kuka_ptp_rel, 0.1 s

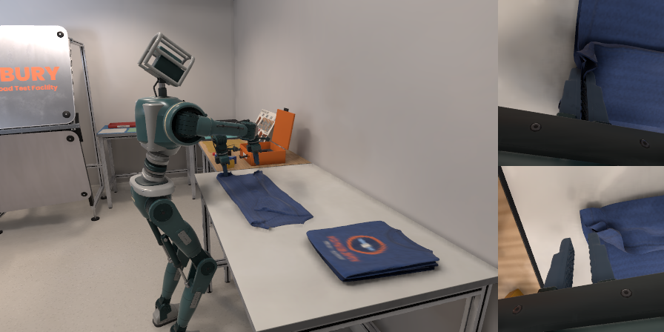R joints 79 -2 -91 54 -106 74 74, 576 49 74, 20 5 -98, -26 -96 -11, 18. L joints 81 27 -109 113 -116 74 77, 380 73 25, 15 2 -99, -26 -96 -6, 4. Torso joints 422. Base. Camera -433 -1458 581, 51 81 -28, 84 -54 -1

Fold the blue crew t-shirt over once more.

R: PTP_REL {A1 0.36, A2 0.79, A3 0.46, A4 1.36, A5 0.99, A6 1.52, A7 0.22}
L: GRIP(0.0)
